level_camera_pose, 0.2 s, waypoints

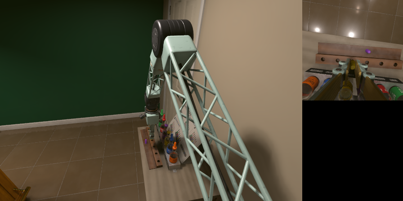R 3 805 798, -1 100 2, -16 -2 99, 14. Base. Camera 967, 0 52 85, 100 0 0
R501701450499600502484498599014 B500500500

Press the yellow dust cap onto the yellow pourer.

R510691450500600500484500599000
